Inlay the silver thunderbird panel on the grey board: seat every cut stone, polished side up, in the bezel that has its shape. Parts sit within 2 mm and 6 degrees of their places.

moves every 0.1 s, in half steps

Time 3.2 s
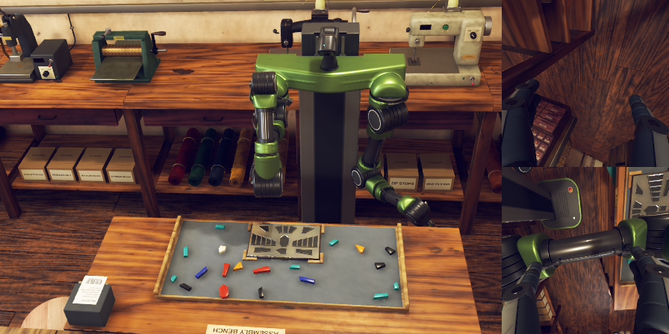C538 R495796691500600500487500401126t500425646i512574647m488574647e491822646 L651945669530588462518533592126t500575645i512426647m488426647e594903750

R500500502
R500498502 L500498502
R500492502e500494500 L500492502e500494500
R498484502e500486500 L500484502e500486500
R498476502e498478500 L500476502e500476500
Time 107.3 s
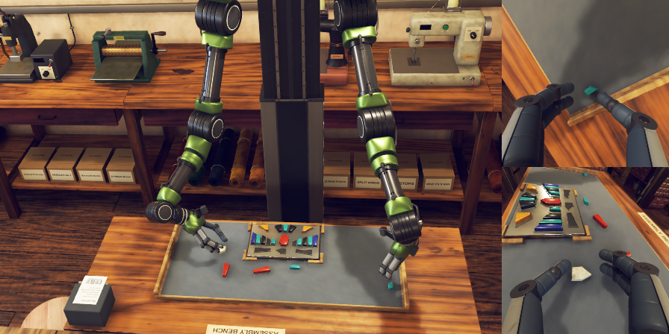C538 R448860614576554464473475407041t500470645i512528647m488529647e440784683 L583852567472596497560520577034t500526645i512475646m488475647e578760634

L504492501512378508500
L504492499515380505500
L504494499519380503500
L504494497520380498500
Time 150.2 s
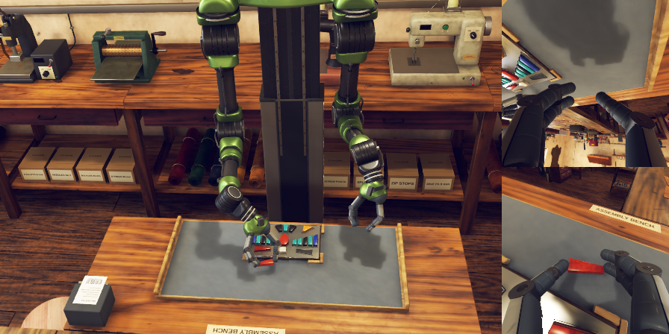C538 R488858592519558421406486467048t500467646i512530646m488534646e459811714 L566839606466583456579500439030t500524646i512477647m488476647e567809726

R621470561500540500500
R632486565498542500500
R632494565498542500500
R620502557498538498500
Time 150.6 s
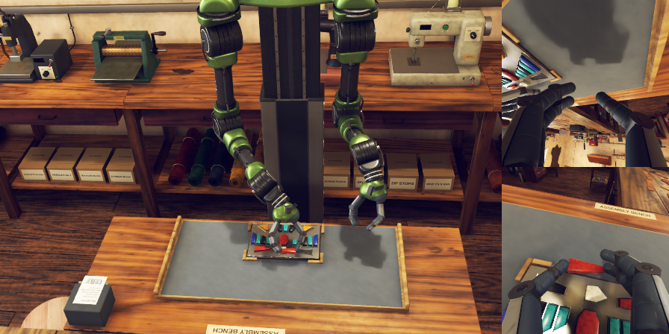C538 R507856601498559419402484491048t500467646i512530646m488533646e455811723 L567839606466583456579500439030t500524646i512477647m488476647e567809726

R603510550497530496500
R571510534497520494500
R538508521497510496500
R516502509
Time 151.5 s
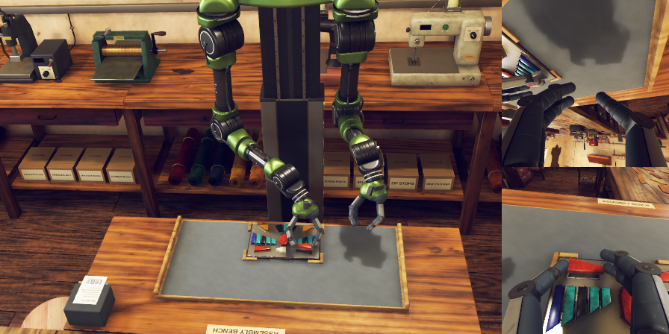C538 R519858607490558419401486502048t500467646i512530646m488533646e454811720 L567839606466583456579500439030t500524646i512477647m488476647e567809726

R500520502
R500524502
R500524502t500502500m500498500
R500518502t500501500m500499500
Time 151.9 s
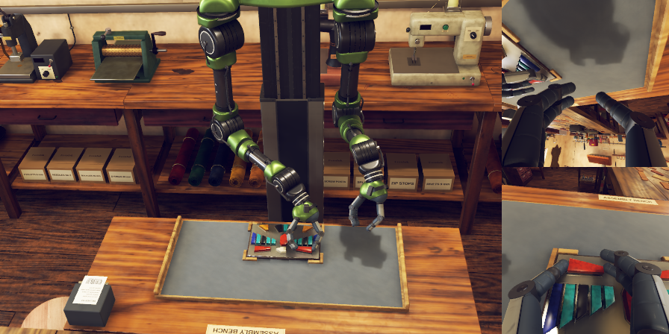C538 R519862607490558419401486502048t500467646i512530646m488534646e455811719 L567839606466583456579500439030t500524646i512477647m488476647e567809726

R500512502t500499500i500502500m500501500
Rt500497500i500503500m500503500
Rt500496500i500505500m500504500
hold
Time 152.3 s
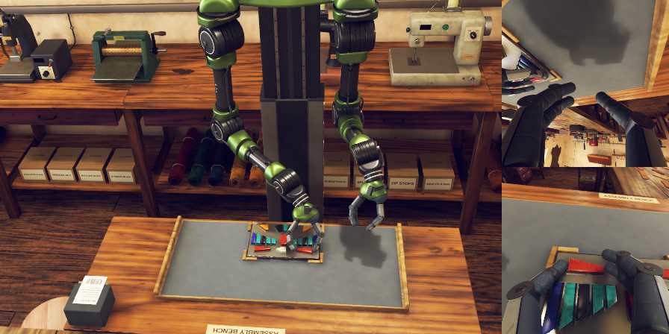C538 R519863607490558419401486502054t500464646i512533646m488537647e455811719 L567839606466583456579500439030t500524646i512477647m488476647e567809726

Rt500497500i500502500m500501500
Rm500499500
Rt500498500m500499500
Rt500498500
R498498502t500498500
R496478503t500498500
R491456506504502499500
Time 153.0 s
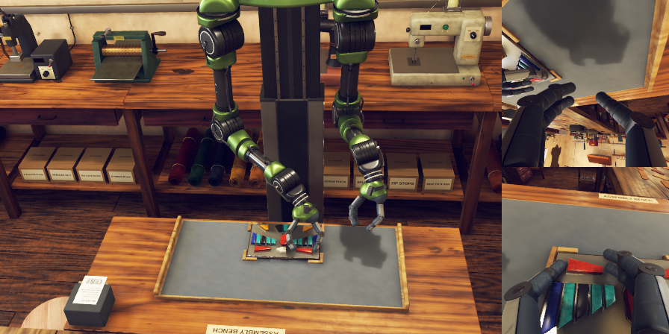C538 R519862607490558419401486502057t500461645i512534646m488537647e455811719 L567839606466583456579500439030t500524646i512477647m488476647e567809726

R464442523520508496500t500499500i500502500
R429440544539516493500t500497500i500506500m500503500
R397438561555522490500t500494500i500510501m500508500
R381434573565524486500m500507500
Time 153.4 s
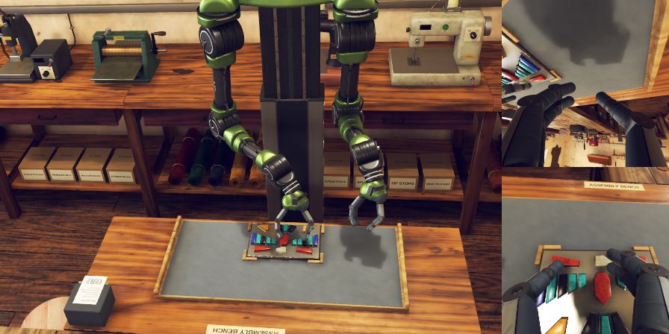C538 R507852613487574434401489508067t500457646i512541647m488541647e452811724 L567839606466583456579500439030t500524646i512477647m488476647e567809726

R372434578570526483500i500505500
R368436579572526481500
R366442579571528479500m500501500
R366450579571528475500
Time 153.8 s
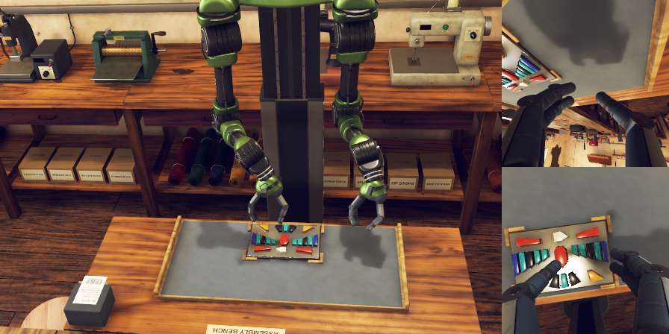C538 R489844625489593465402495517071t500455645i512544646m488544647e454810729 L567839606466583456579500439030t500524646i512477647m488476647e567809726

R377460573565526476500
R392472565555522478500
R425482544538514485500
R458492526521508492500
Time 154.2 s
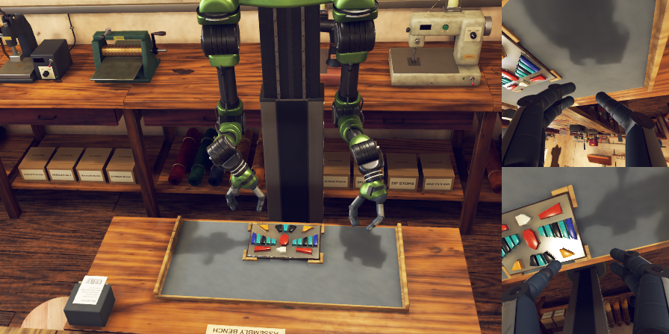C538 R470839637500600497404500529072t500455645i512544646m488544647e459811725 L567839606466583456579500439030t500524646i512477647m488476647e567809726

hold
hold
hold
hold
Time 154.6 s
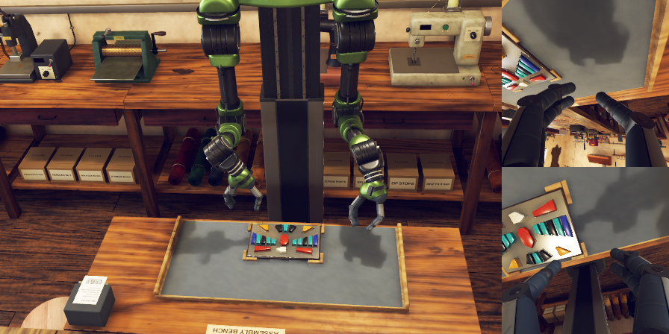C538 R469839637500600500405500530072t500455645i512544646m488544647e460811724 L567839606466583456579500439030t500524646i512477647m488476647e567809726

hold
hold
R498500500
hold
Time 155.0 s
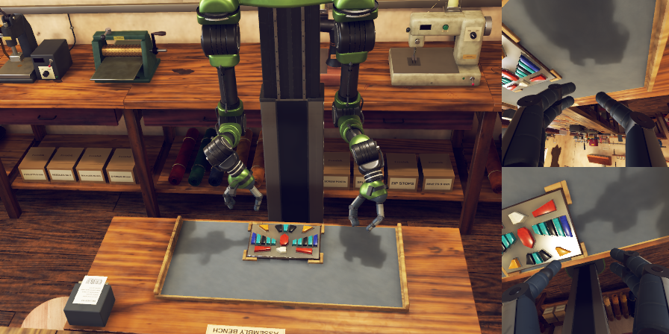C538 R469839637500600500405500530072t500455645i512544646m488544647e460811724 L567839606466583456579500439030t500524646i512477647m488476647e567809726

hold
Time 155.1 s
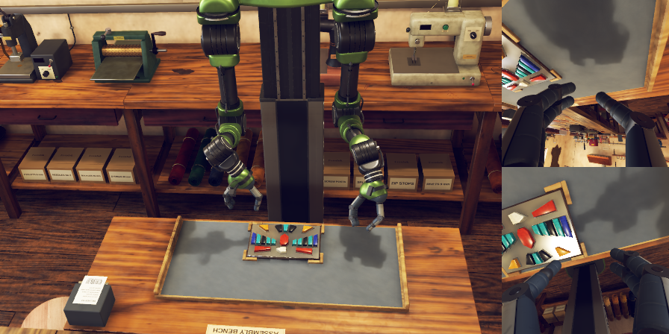C538 R469839637500600500405500530072t500455645i512544646m488544647e460811724 L567839606466583456579500439030t500524646i512477647m488476647e567809726

hold
hold
hold
hold
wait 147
done
